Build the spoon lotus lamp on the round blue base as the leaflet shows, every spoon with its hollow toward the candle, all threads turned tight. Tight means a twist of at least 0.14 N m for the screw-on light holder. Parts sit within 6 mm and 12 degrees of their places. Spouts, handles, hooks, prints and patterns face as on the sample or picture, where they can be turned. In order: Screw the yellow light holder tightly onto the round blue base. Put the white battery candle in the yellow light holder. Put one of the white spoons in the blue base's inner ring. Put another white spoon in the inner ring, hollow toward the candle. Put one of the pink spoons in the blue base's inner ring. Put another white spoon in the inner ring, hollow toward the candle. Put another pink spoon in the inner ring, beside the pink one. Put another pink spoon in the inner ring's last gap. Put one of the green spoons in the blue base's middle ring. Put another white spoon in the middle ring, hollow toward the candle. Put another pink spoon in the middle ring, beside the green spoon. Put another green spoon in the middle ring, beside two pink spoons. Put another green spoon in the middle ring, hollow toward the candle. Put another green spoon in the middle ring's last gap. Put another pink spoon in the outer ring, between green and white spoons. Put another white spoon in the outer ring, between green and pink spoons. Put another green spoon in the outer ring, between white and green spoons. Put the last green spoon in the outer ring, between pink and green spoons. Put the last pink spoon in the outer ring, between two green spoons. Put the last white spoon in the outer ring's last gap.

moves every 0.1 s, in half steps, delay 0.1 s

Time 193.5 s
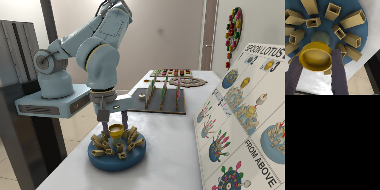C519 R471562347501600500409501459044e473476421

hold
R500512502500506502500
R500512502500510502500
R500512504500516502500
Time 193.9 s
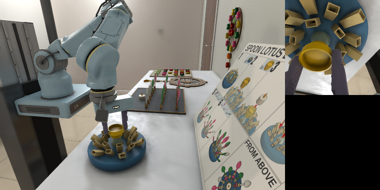C519 R471562348501600500408501461044e473477421

R498512506500524502500
R498512506500528502500
R500512506500526502500
R500512504500518502500
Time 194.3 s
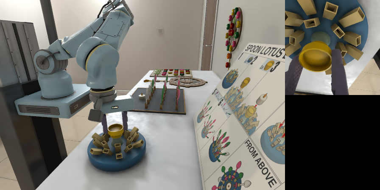C519 R471562348501600500403501476044e474478423

hold
hold
R500506502
R500502502500504502512
hold
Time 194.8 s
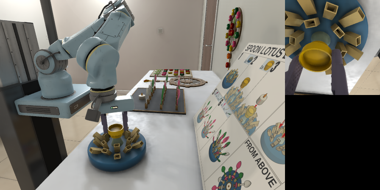C519 R471562349501600500402501481044e475479424

R500500500
hold
R500496500
R496484500
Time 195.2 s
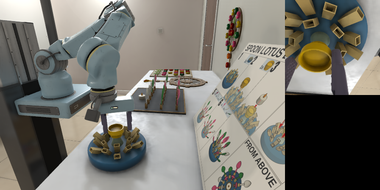C519 R471562349500600499402500482056e475479424

R494470504
R499462524502496500500
R509462548502488500493
R516472570502466500500
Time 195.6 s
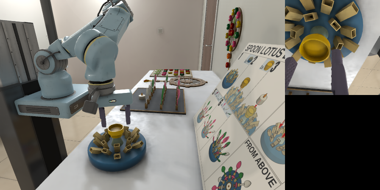C519 R470557351500600500402500481056e474475426

R520488583506444502500
R522500579508424504500
R522504571508410506500
R522508567508404508500
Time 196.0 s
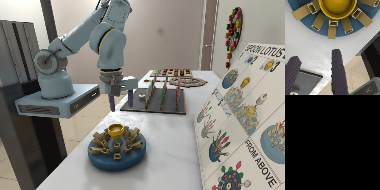C519 R475553369498600503421500438049e468463439

R524510567506402508500
R524512569504402508500
R524510573504404510500
R528512577502406510500
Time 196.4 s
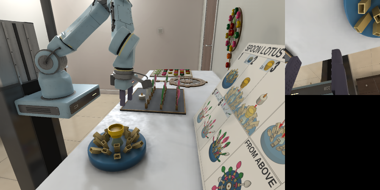C519 R479555382490599502474500403049e465459445

R526514579500406510500
R526514583498404510500
R526512587496406508500
R524512589494408508500
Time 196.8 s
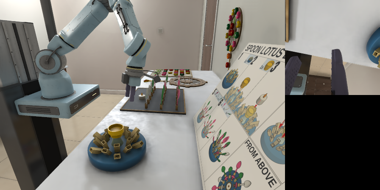C519 R485558399484598492545500411049e462455456

R522510591494406506500
R520510595492406504500
R518506596492408504500
R516506596490408502500
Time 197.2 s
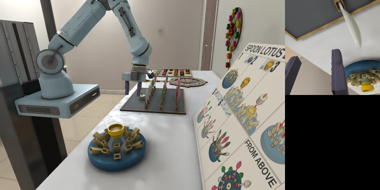C519 R490560418491597477592500462049e455451469

R516506598490408500500
R513504604492412500500
R515504608492420498500
R515510600494444498500
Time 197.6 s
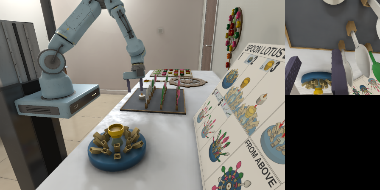C519 R494561443512595470593500536049e445447482

R516516586498470498500
R515522554500488500500
R509522524
R506514506
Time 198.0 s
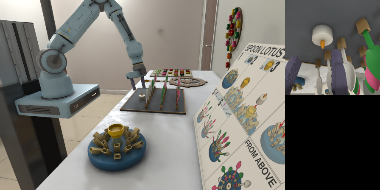C519 R497565458519594471583500555049e444451490

hold
hold
R502506496
R502516492500500498500
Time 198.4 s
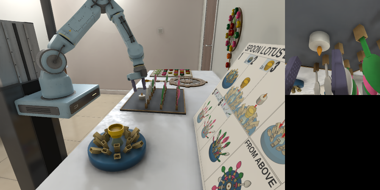C519 R497566459519594471584500555049e445451490

R504530488
R506538486
R504530490
R500514494500498500484
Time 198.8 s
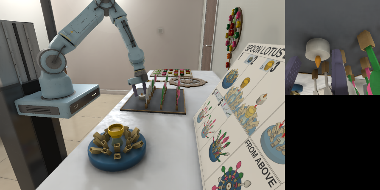C519 R498573456519594471584500555049e450456489

R496504496
R496502496
hold
R498500500500500500497
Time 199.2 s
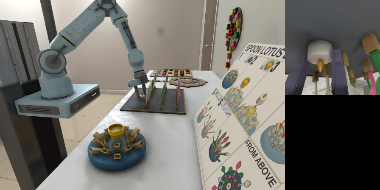C519 R498574455520594472583500556035e451456488

R500500500
hold
R500498500
R500486498
R498474488
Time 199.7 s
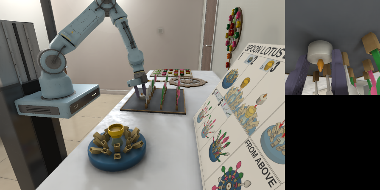C519 R497573455520594471583500556035e451456488

R493468456
R488466422500494500500
R481470397500486500500
R477476389500478500500
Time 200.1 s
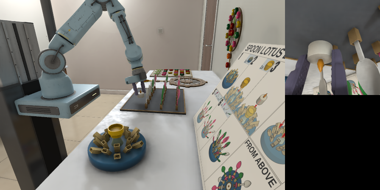C519 R496567443521594472581499558035e449450480

R479482395500474500500
R480482403500474500500
R482482410500476500500
R484484418500478500500
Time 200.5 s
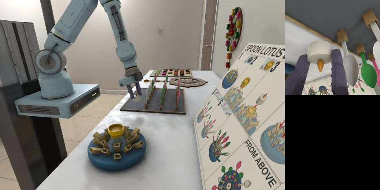C519 R490562419526594477567500574035e447441450

R484486422500478500500
R484486422500478500500
R486486428500480500500
R486488432500482500500
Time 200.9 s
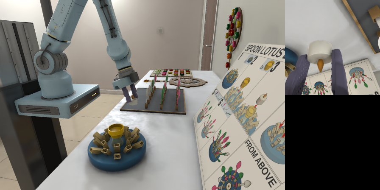C519 R487559404529594481556500583035e443439435

R486488432500482500500
R486488434500482500500
R486486432500482500500
R484488430500482500500e450504423
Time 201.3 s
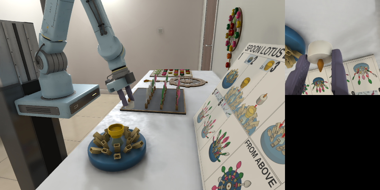C519 R484556388531594485542500591035e431438412

R484488428500480500500e452506429
R484486422500480500500e448510429
R482484408500478500500e442516427
R480486403500480500500e446520433
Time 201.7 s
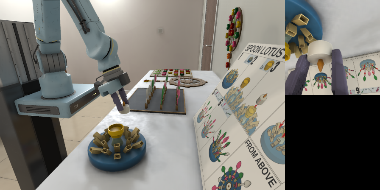C519 R480553370533594490528500596035e420440397

R482490410500488500500
R486498424500494500500
R491510452
R497514478
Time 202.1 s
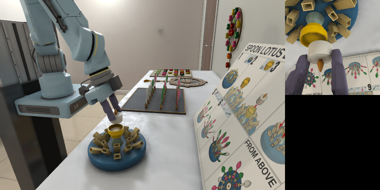C519 R477552355533594493522500598035e413444388

R498508494
R498502498
hold
hold
R502504502
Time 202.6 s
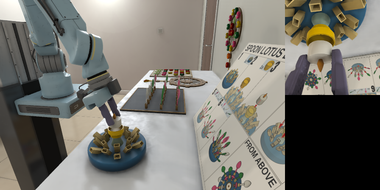C519 R477554354533594493522500598035e413445385

R502508502
R502514500
R500518500
R500516500
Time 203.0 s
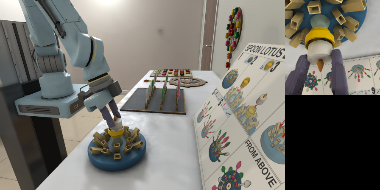C519 R477557354533594493522500598035e414447384

R500510500
hold
hold
hold
R500500500500500500512
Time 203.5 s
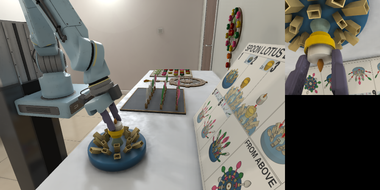C519 R477558354533594493522500598035e415447384

hold
hold
hold
R500492504
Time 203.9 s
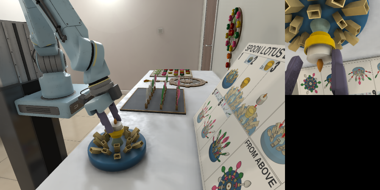C519 R477558354533594493522500598047e415447384

R502476508
R507462522
R515456546500500502500
R526460577502498508493
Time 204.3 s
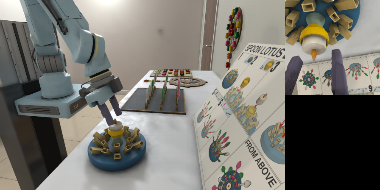C519 R478552357533594493522500598047e414444387

R535474603504498518500
R541490615505500522500
R541500619505500524500
R541506619505500526500
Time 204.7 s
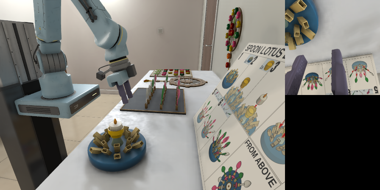C519 R486547380521598496522500598040e423438403

R543508621505500526500
R543506623505498526500
R539502623505498526500
R537500615503500520500
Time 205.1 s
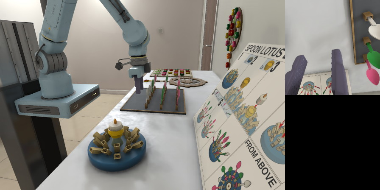C519 R496549409499600500521500598040e440440420

R533502603504500514500
R524506577
R513514544
R503516520e512510498
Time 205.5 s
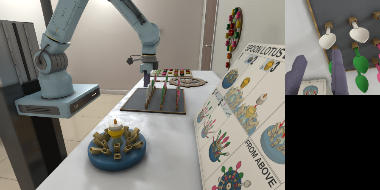C519 R501549425493600501521500598040e446442427

hold
hold
hold
hold
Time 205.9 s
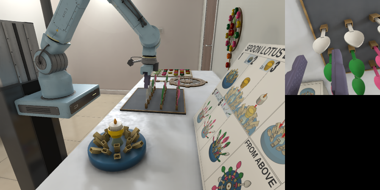C519 R502551427493600501521500598040e447443427

R500512498500500502500
R498526498
R498550500
R496568502
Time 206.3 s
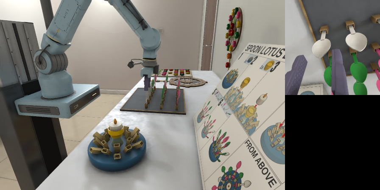C519 R501557427492600501521500598040e450446426

R496560500
R496536498500500500491
R496514496
R498504496
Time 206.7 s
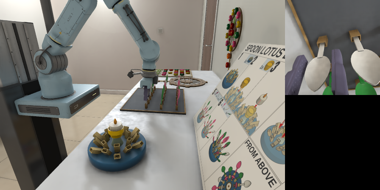C519 R501566427492600501521500598035e455450425

R498500496
hold
hold
hold
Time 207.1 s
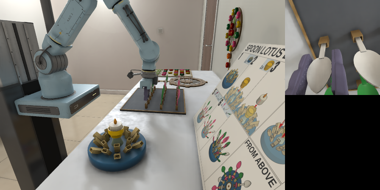C519 R500566426492600501521500598031e455450425

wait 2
R502484500
R504466498
R502446490500502500500
R499438478500508500500
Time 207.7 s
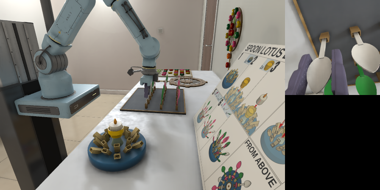C519 R501561426492600501521500598031e453449425

R495442454502530502500
R492456434502554504500
R488476428502576504500
R484486428502590504500
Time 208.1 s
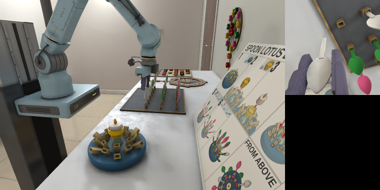C519 R499550415491600505549500587031e446443423

R480494429504594504500
R476498427504596502500
R472500427504598502500
R468502429504596502500
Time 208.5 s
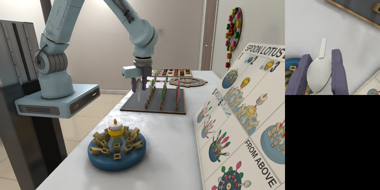C519 R494548397497599513597500525031e442443417

R466506431506594500500
R462506431504596498500
R458504433504596498500
R456504437504594498500e477492479
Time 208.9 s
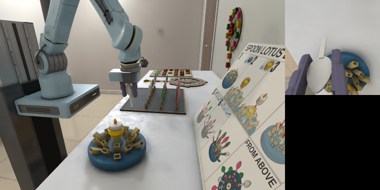C519 R487549384507599516593500463031e440442414

R456504439504594496500
R451506441504596496500
R453504447502596496500
R453504447500596496500
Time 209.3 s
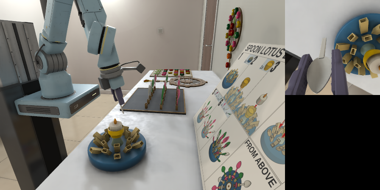C519 R477551371519598510545500411031e436441411

R451504447500596496500
R451504447500588496500
R455502443500568496500
R461502441498544498500
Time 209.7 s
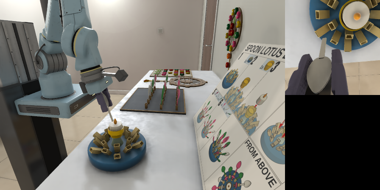C519 R466551360524597495479500402031e435440411

R475508453498522498500
R491514472
R498510488500500500500
R498504496
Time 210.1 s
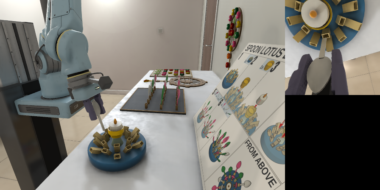C519 R462553351524597491465500406031e435442407

hold
R500500500500500500500
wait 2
R500502502
R502508502
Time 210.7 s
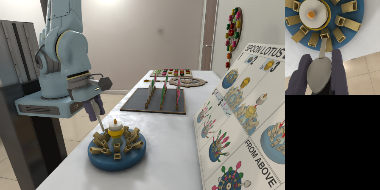C519 R462553351524597491465500406031e435442406

R504518500
R506526498
R508528498
R506526498
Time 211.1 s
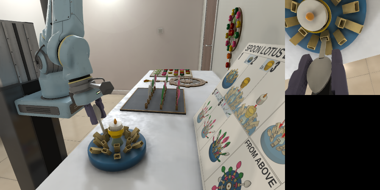C519 R463557351524597491465500406031e436444404

R504518498
R502508498
hold
R500502500
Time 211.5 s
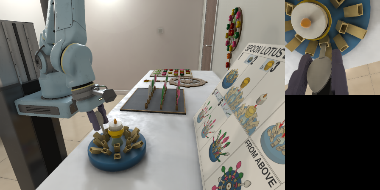C519 R464561350524597491465500406031e438446402

hold
hold
R500500500500500500509
hold
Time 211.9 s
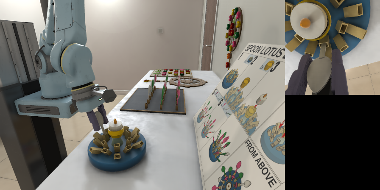C519 R464561350524597491465500406031e438447402

hold
hold
R500496500
R498482498
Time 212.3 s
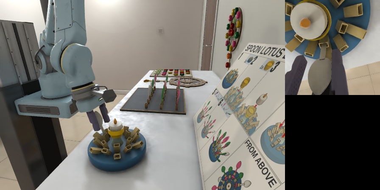C519 R464561350524597491465500406040e438446402

R500464494500498500500
R524444497500490500500
R550434501500478502500
R572440512500456504500
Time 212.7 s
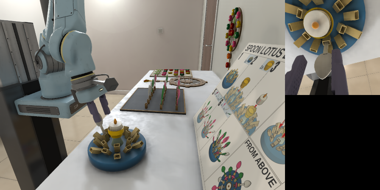C519 R467552350524597492470500405040e437444406

R577456524500434504500
R573474546500418504500
R562488566500410504500
R552500579500406504500
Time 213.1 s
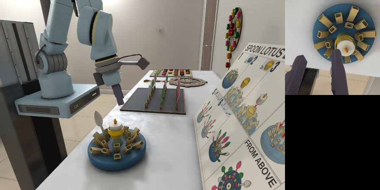C519 R482543357522598504521499402040e439443410

R544506583498404504500
R538508589498404504500e506500510
R532510591496406504500e506500512
R526512591496406504500
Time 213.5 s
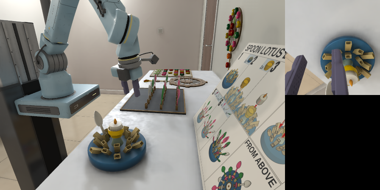C519 R492544376511598514580500440040e440443412

R524512595496404502500
R520512591496406500500
R518510590496406500500
R518510590494406500500
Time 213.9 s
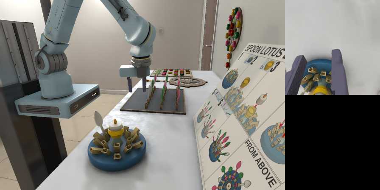C519 R496547396499599514600500509040e442443416

R516508590494406498500
R512506590496404498500
R512502588496406498500
R514500590498410496500
